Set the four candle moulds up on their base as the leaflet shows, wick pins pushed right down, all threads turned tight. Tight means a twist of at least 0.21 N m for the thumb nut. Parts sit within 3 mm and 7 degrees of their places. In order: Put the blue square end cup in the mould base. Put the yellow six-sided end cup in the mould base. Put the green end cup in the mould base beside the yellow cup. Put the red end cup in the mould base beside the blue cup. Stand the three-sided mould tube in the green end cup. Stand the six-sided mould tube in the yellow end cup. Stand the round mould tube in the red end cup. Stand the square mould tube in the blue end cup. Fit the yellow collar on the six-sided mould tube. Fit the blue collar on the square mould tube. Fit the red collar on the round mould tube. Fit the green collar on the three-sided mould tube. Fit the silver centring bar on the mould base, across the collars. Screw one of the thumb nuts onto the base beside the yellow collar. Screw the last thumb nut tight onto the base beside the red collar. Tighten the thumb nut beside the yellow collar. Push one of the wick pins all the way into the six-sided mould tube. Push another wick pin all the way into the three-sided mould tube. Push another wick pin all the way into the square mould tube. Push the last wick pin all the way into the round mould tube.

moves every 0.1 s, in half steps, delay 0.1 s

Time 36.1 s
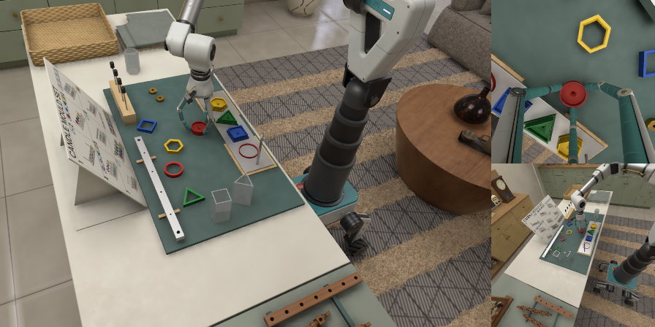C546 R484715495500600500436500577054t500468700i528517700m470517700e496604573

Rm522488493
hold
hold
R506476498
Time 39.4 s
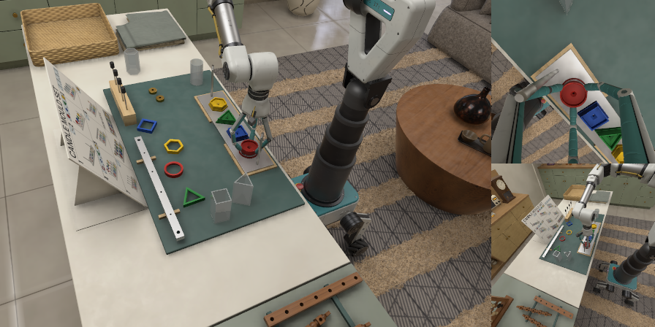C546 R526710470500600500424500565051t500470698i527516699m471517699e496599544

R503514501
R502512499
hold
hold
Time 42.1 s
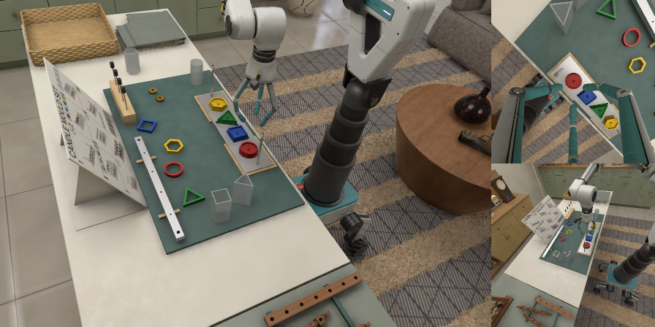C546 R525677468500600499431500572046t500470699i524515699m474515699e498581549

R495466420502546499500t500509498i488493497m512493497
R494480415500548500500t500500501i499499500m501500500
R494490411500548500500t500498501i504502501
R494502411500548500500m494503502
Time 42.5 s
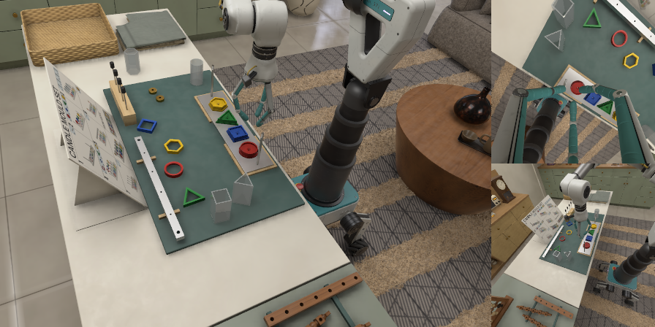C546 R524670456500600500451500587031t500476698i517510698m481511697e501578539

R493512409500548500500e525502421
R494522411498548501500e526508420
R494530411498548501500
R494542415498548501500
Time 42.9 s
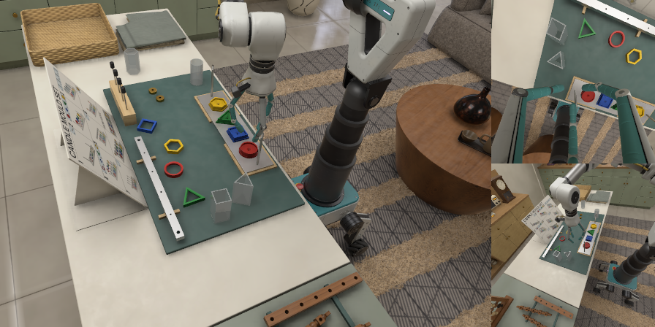C546 R522670442500600500475500597043t500472700i524514699m475514699e504579526

R494554418498548501500
R494570425498546501500
R496584436498544501500
R496586454498534501500
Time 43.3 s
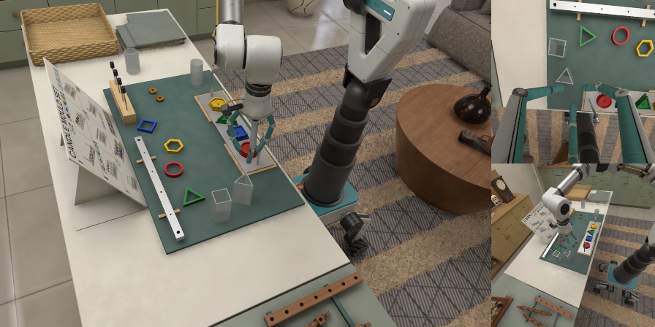C546 R521678428500600500502500600043t500472700i524514699m475514699e508584514

R500578474498524501500
R501554487498514501500
hold
hold
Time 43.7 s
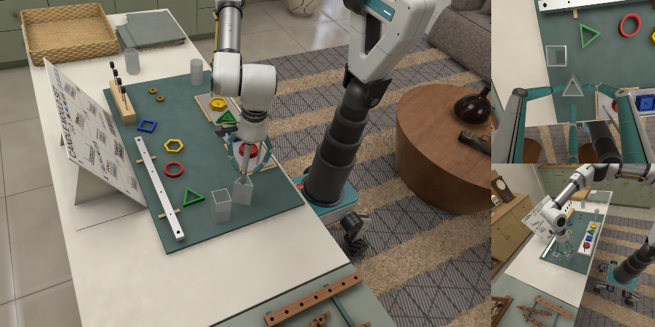C546 R520690423500600500518500598043t500472700i524514699m475514699e510592507

hold
hold
R503520501501496502500
R504536502501494502500
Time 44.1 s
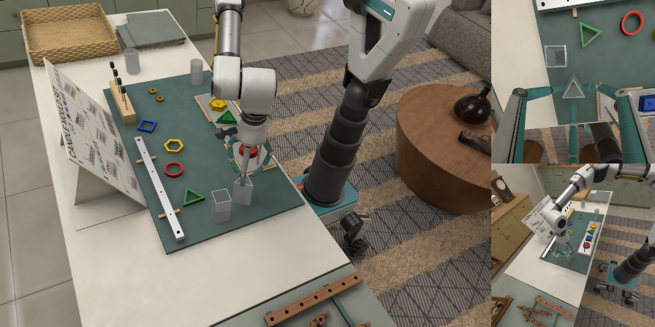C546 R520692422500600499519501598043t500472700i524514699m475514699e510593507

R504554502
R503562501
R503558501
R502548499
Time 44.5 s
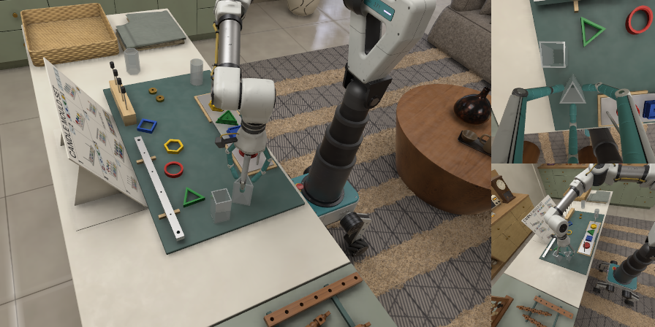C546 R520700423499600500516500599043t500472700i524514699m475514699e510597506

R503532501
hold
hold
Rt500503500i498499500m502499500
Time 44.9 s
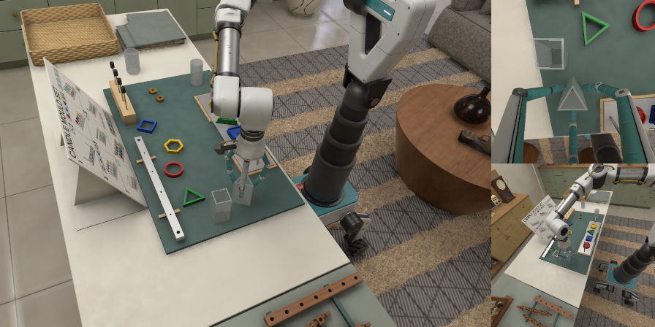C546 R520704423499600500516500599043t500472700i524514699m475514699e511600505

Rt500505500i496497500m504498500
Rt500505500
R502502499t500505500i496498500m504498500
Rt500505500i496498500m504498500
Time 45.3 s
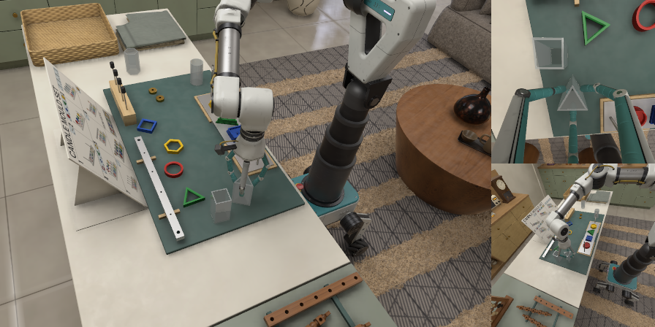C546 R520704423499600500516500599034t500477700i520511699m479512699e511601505

Rt500505500i496498500m504498500
Rt500501500i496498500m499500500
Rt500506498i493496498m507496498
Rt500512496i485491495m515491495
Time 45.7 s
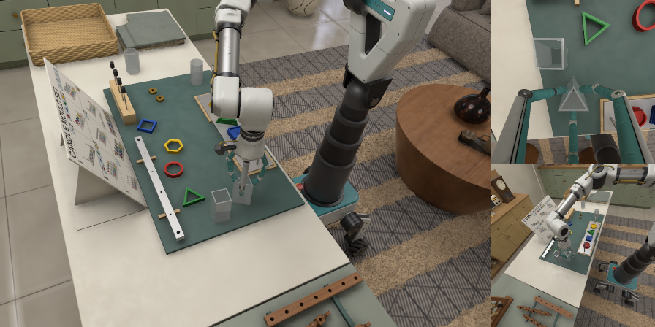C546 R520704423499600500516500599030t500480700i518511700m480511700e511601505

Rt500515495i483489493m519489493
Ri483489493
Ri482489493
Rm518489494
Rm519489493
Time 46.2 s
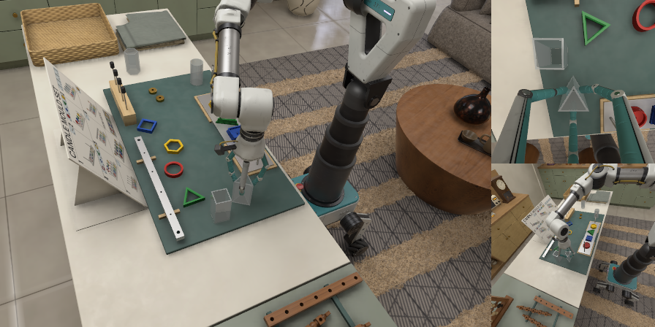C546 R520705423499600500516500599027t500481699i517510699m482511699e511601505

Rt500514495i481489492
Rt500515495
Ri480488492m520488492
R503498501m521488492
R503476501
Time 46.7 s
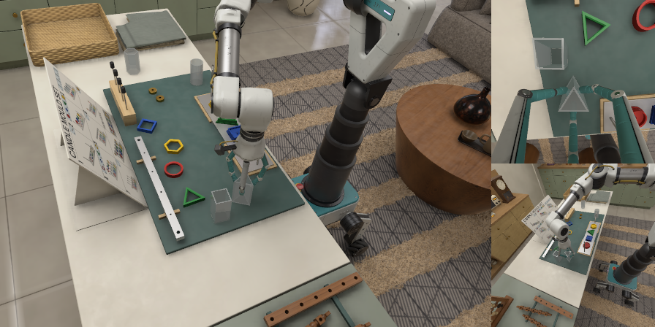C546 R520705423499600500516500599026t500482699i517510699m482511699e511601505

R502450503
R498422523500498500500
R493406548502496499500e478426553
R489410581
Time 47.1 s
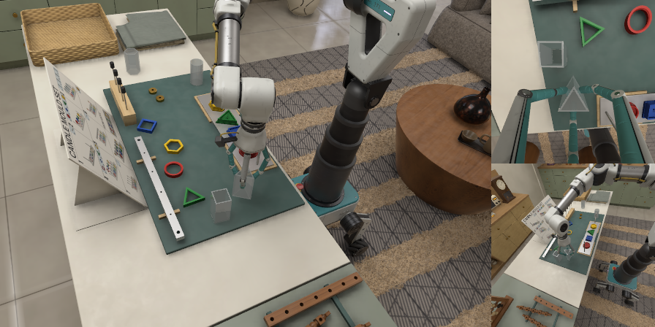C546 R520696424499600500516500599026t500482699i517510699m482511699e510597507

R484422606502496499500
R483442626502496499500
R479456636500496500500
R480468640500496500500
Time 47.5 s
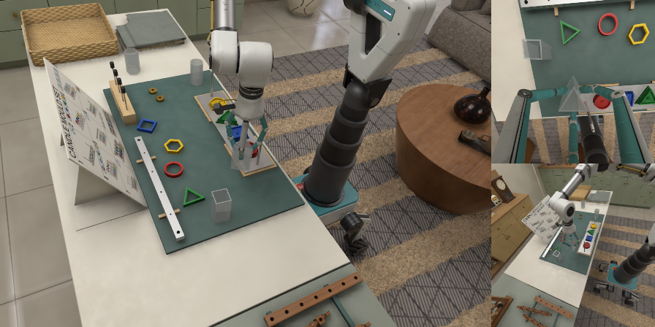C546 R517684441500600500513500599026t500482699i517510699m482511699e504585522

R479478643503496501500
R479488643503494501500e481472635
R479494643
R479502643502494499500
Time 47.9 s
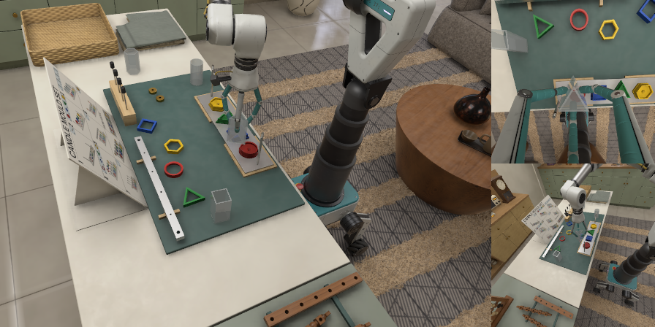C546 R513681464499600500511500599026t500482699i517510699m482511699e499580544

R479508643
R481518642502496499500
R480526640503496501500e512512641
R482542632503496501500e516522629
